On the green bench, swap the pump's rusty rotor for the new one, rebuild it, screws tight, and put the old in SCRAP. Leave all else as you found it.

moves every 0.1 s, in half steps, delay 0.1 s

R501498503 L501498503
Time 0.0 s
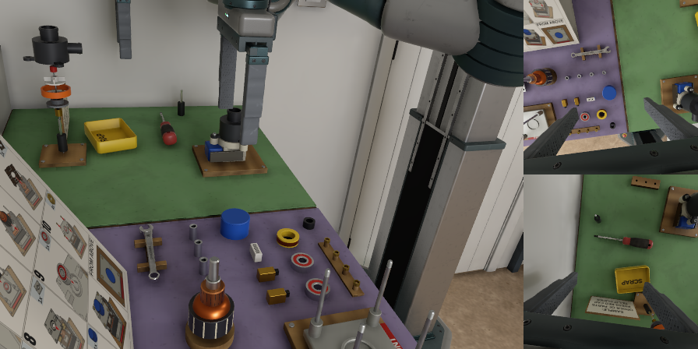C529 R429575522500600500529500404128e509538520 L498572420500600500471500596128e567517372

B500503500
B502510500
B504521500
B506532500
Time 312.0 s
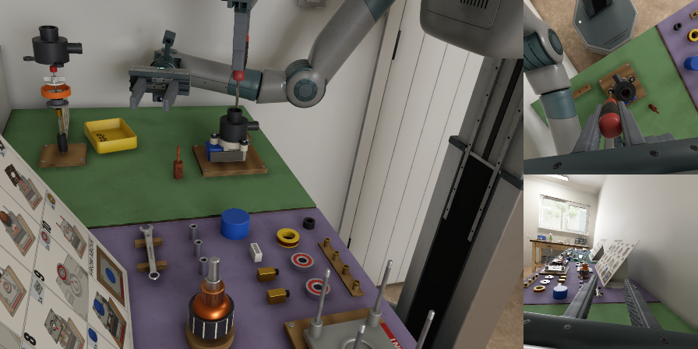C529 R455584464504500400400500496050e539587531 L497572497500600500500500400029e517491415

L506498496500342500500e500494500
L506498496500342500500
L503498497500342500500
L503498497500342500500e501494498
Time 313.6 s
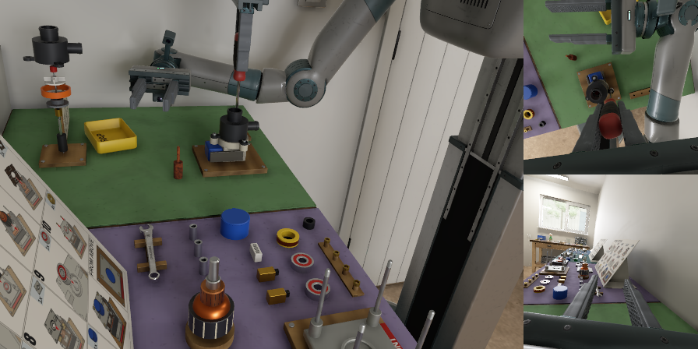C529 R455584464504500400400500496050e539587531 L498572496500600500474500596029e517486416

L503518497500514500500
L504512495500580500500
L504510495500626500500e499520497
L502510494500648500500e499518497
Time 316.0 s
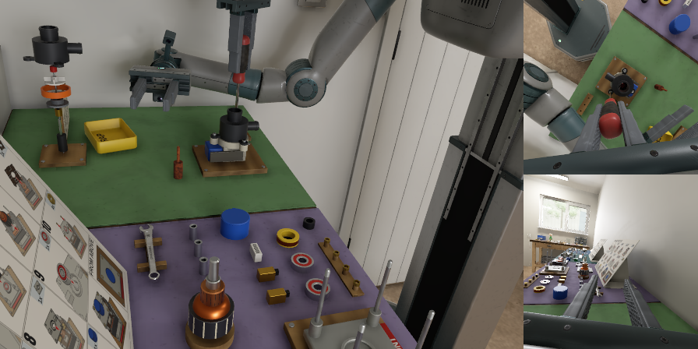C529 R456584464504500400400500496050e539587531 L497573497499600500438500421029e517491416

L505510498500576500500
hold
hold
L503510497500506500500
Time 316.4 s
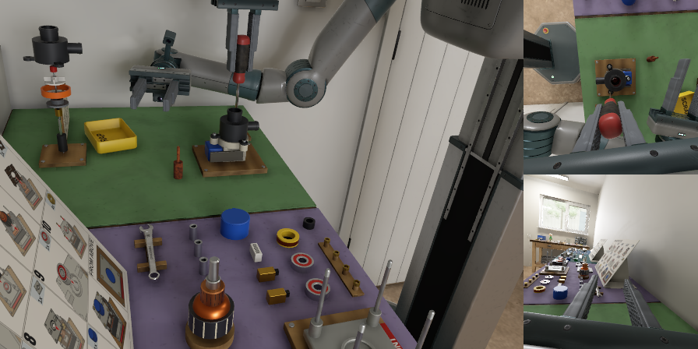C529 R456584464504500400400500496050e539587531 L497573497500600500407500463029e517491416

hold
hold
L503498497
L503488497500494500500
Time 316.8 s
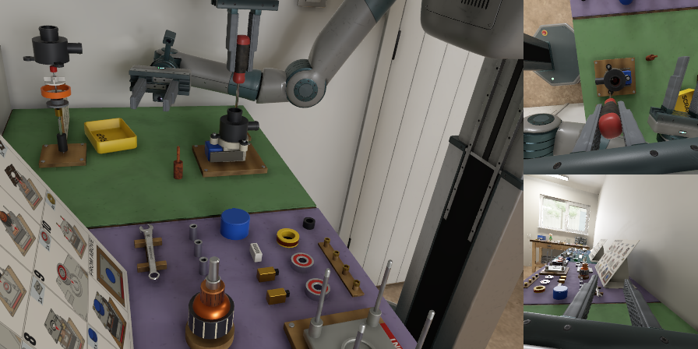C529 R456584464504500400400500496050e539587531 L497573497500600500407500464029e517492416

L501486498501454498500
L501486498500408500500e500494500
Re496490498 L502492496500368500500e501492503
L503496497500350500500e500492500
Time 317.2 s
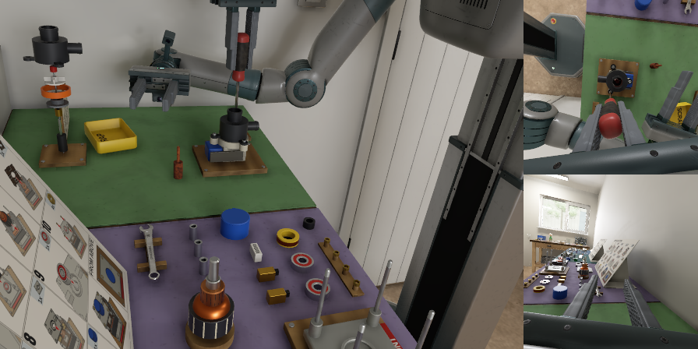C529 R455584464504500400400500496050e539587531 L497572497500600500420500441029e517491415

Re496502500 L502498496500344500500
L502498496500344500500e500498500
L502498496500342500500
L502496496500342500500e500494500
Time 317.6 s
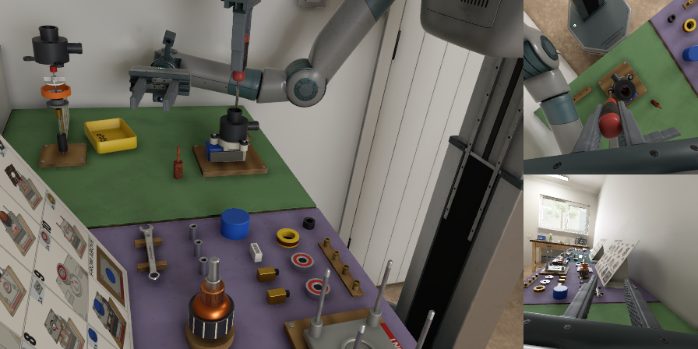C529 R456584464504500400400500496050e539587531 L497572497500600500489500401029e517490415

L504498495500342500500
L504498495500342500500e500492500
L506498496500342500500
L505498498500342500500e500488504
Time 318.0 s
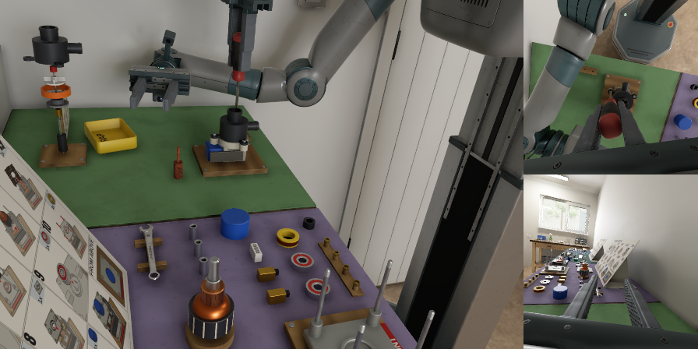C529 R456584464504500400400500496050e539587532 L497572496500600500568500427029e517489415

L505498498498342499500
L505498498498342499500
L505496498500342500500e500490504
L505496498500342500500
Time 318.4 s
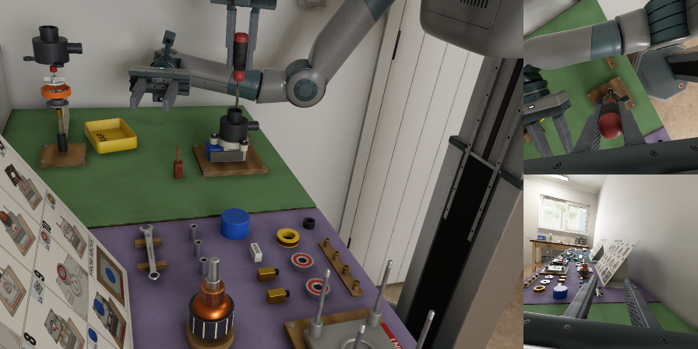C529 R455584464504500400400500496050e539587532 L497572496500600500600500503029e517487415

L505498498500342500500
L505498498500340500500e500490504
L504498500500340500500
L506496500500342500500
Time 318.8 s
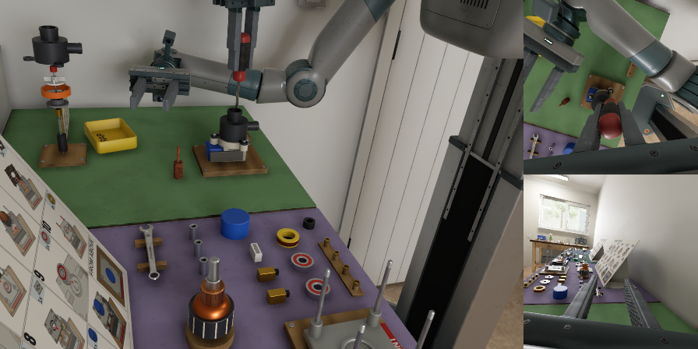C529 R455584464504500400400500496050e539587532 L497572496500600500564500577029e517486415

L506498502500342500500e501486507
L504498502500342500500
L504498502500346500500
L502506501500384500500
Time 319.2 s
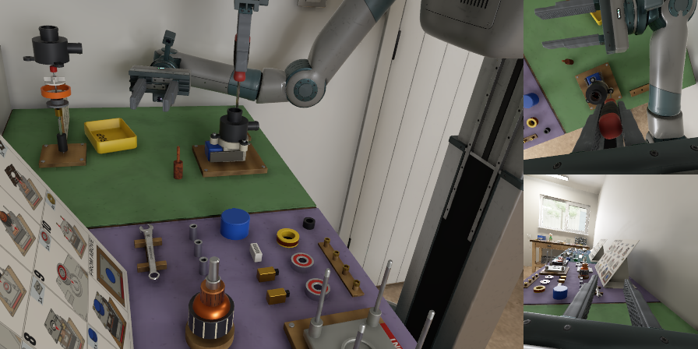C529 R455584464504500400400500496050e539587532 L498572496500600500484500599029e517483417

L504516500500436500500
L503518497500514500500e497538497
L503514497500580500500e498544490
L504512495500626500500
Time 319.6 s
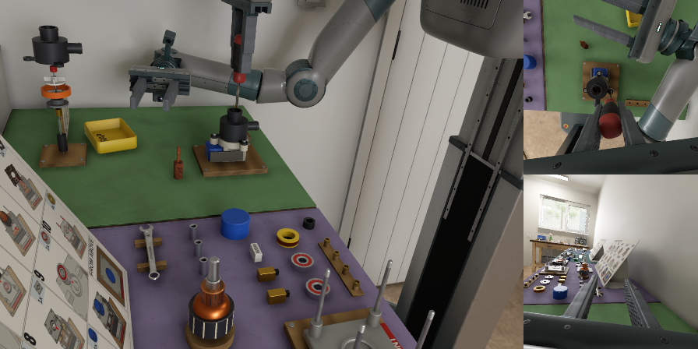C529 R456584464504500400400500496050e539587532 L498573497500600500455500589029e517483417

L502510494500648500500
L502510494500656500500
L502510496500660500500e499522497
L502510496500660500500e499514502
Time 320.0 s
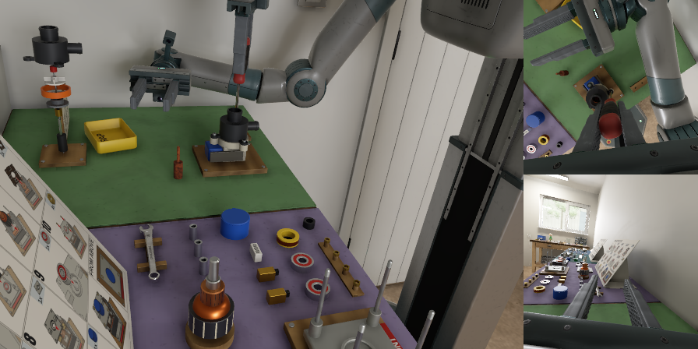C529 R456584464504500400400500496050e539587532 L498573496500600500529500596029e517488415

Re498498499 L501510498500662500500e499512502
L501510498500660500500e499512502
L501510498500662500500
L501510498500660500500
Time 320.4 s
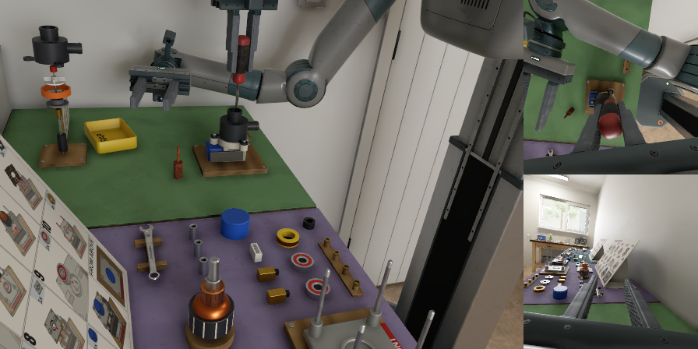C529 R456584464504500400400500496050e539587532 L497573496500600500591500541029e517489415

L503510499500662500500
L502510501501660498500e501514498
L502510501501662498500
L504510502501660498500
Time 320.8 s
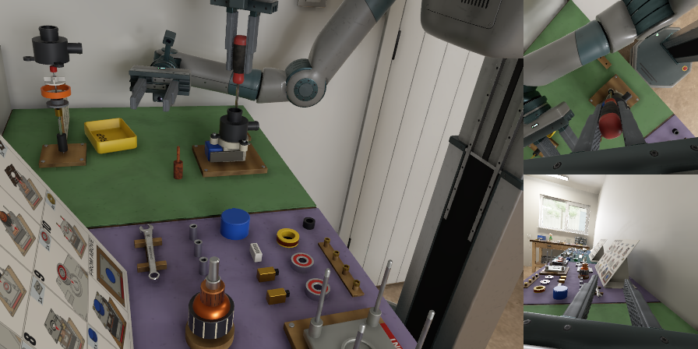C529 R456584464504500400400500496050e539587532 L497573496500600500591500459029e517490415

L506510500500662500500
L506510500500660500500e500514500
L507510499501662498500e500512500
L505510498501660498500e500510500
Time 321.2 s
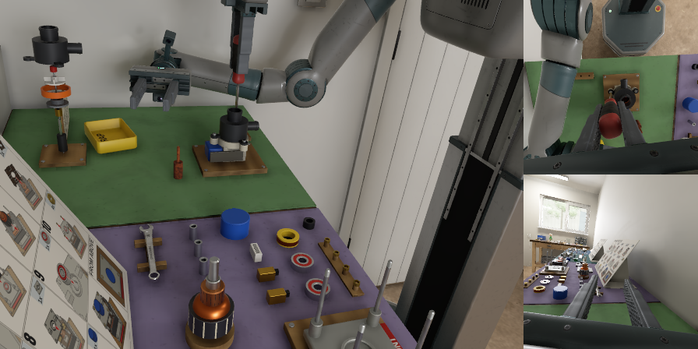C529 R456584464504500400400500496050e539587532 L497573497499600500529500404029e517491416

L504510500501662498500e500512500
L504510500499660497500
L504510500498662499500
L504510500498658499500
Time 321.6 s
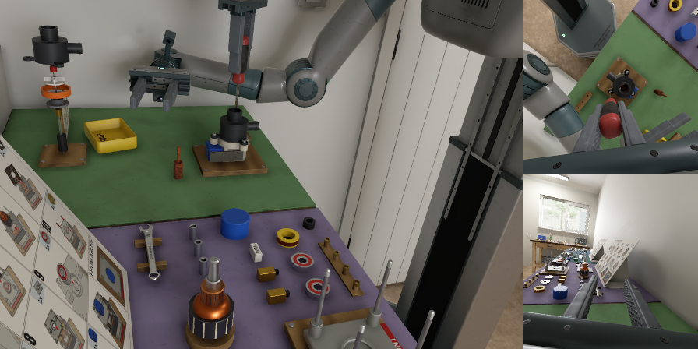C529 R456584464504500400400500496050e539587532 L497573497500600500447500415029e517491415

L505510498500624500500
hold
hold
hold
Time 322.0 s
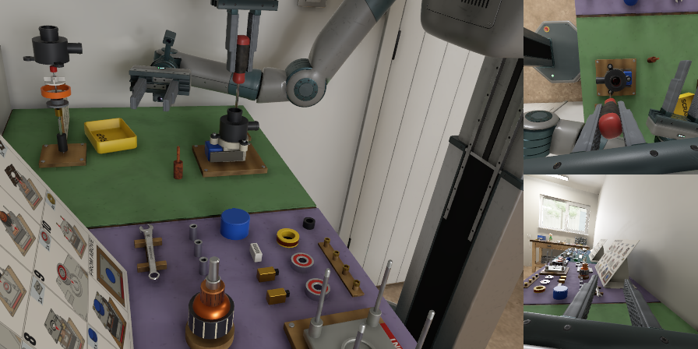C529 R456584464504500400400500496050e539587532 L497573497500600500408500462029e517493416

L503508497500506500500
hold
hold
L503498499e499494502
L503488499500494500500
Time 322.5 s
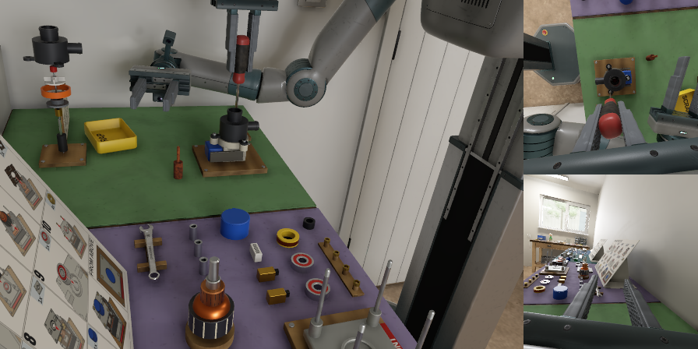C529 R456584464504500400400500496050e539587532 L497573497500600500407500464029e517493415

L503486499500454500500
L501486498500408500500
L502492496500370500500e500492500
Re496500498 L502496496500350500500e501494503
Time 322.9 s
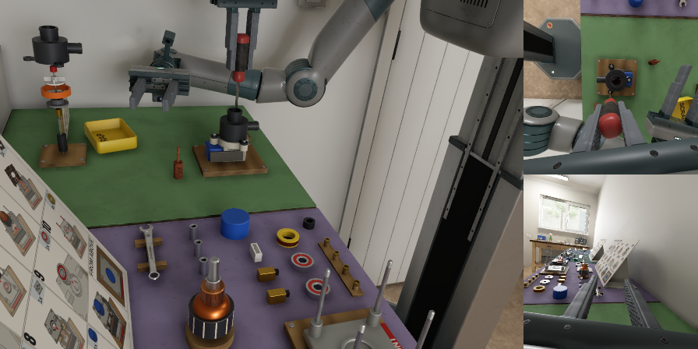C529 R455584464504500400400500496050e539587532 L497572497500600500415500448029e517491415

L502498496500344500500
L502498496500342500500
L502496494500342500500e500494500
L502496494500342500500
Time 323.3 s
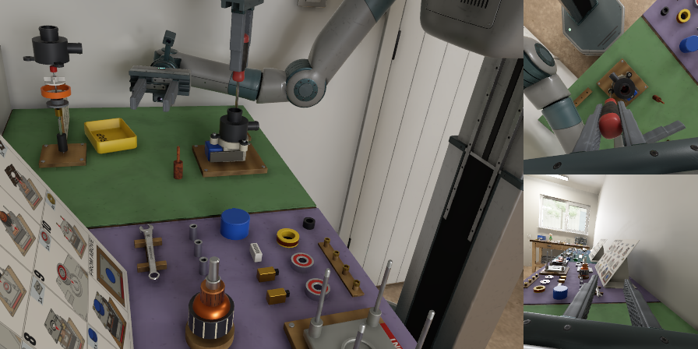C529 R456584464504500400400500496050e539587531 L497572497500600500479500402029e517490415

L505498493498342499500
L506498496500342500500e500496500
L506498496500342500500
L505498498500342500500e500488504
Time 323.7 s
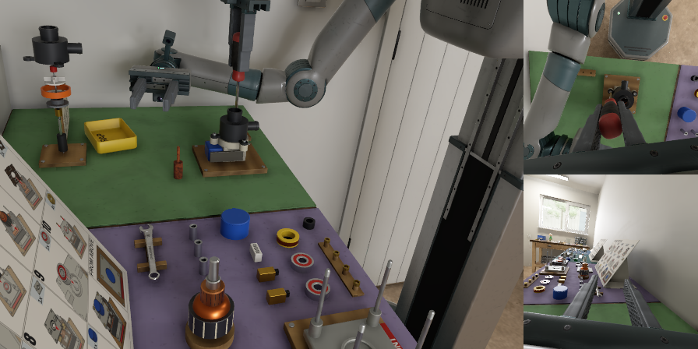C529 R456584464504500400400500496050e539587531 L497572496500600500560500420029e517489415

L505498498500342500500
L505498498500342500500
L505496498500342500500
L507498499500342500500e500490504
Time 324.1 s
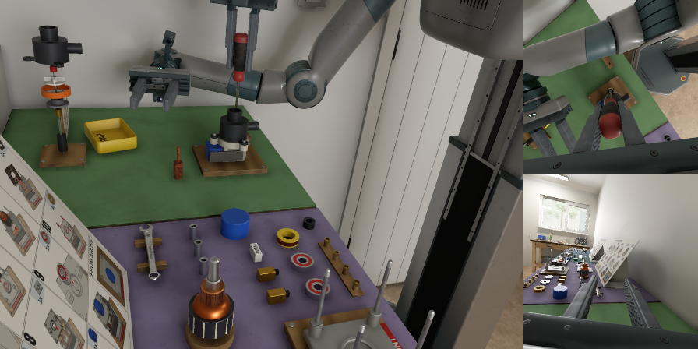C529 R456584464504500400400500496050e539588531 L497572496500600500600500492029e517487415

L507498499500342500500
L506498500500342500500
L506496500500342500500e500490504
L504496502500340500500
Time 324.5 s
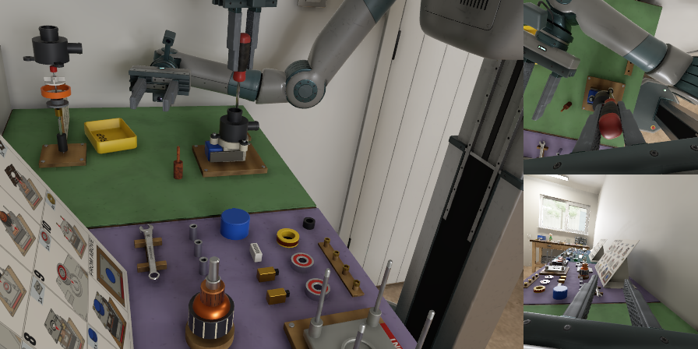C529 R455584464504500400400500496050e539588531 L498572496500600500572500570029e517486415

L504498502500340500500
L504498502500342500500e501486507
L504500502500348500500
L502506501502384501500
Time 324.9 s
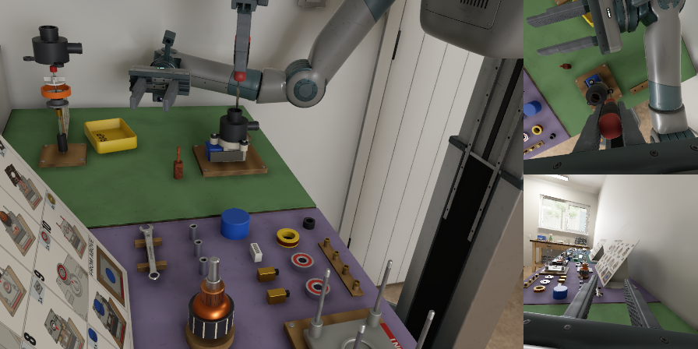C529 R455584464504500400400500496050e539587531 L498572496500600500494500600029e517484416

L503516499502436501500
L503518497502512501500e497542492
L504512495500580500500e497548492
L504512495500626500500e498544490
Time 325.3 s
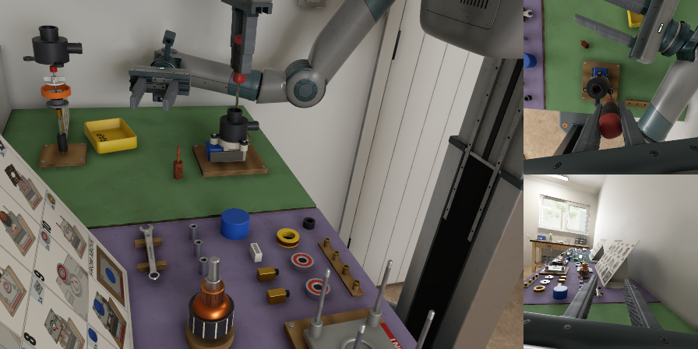C529 R456584464504500400400500496050e539587531 L498573497500600500451500587029e517484417

L502510494501648498500
L502510494501656498500
L502510496500660500500
L502510496500660500500e499514502
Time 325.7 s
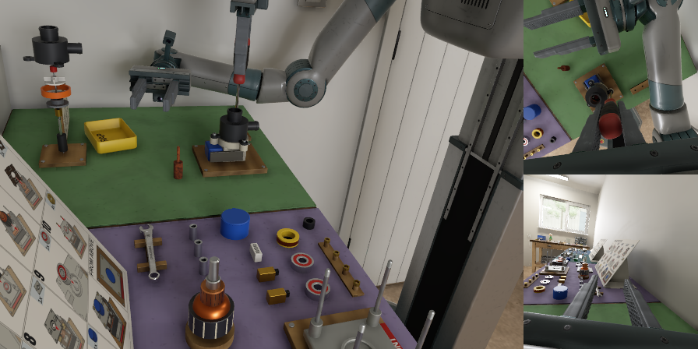C529 R456584464504500400400500496050e539587531 L498573496500600501519499598029e517489415

L501510498500660500500
L501510498500660500500
L501510498500662500500
L501510498500662500500e500512500
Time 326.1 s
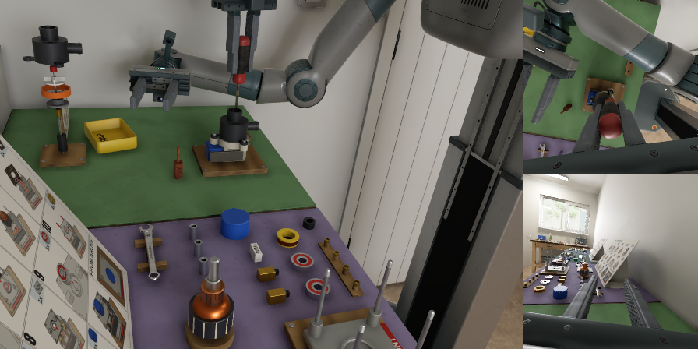C529 R456584464504500400400500496050e539587531 L497574496500600500586500551029e517490415

L502510501500662500500
L502510501500660500500
L504510502500660500500
L504508502500660500500e499514502
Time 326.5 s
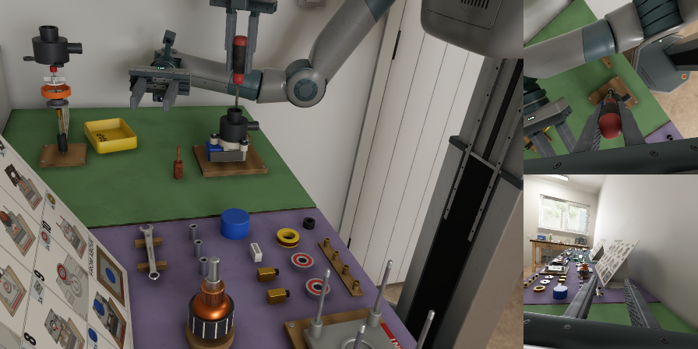C529 R456584464504500400400500496050e539587531 L497574496500600500595500468029e517490415

L504510500500662500500e499512502
L506510500501662498500e499510502
L506510500501662498500e500512500
L507510499501660498500e500512500
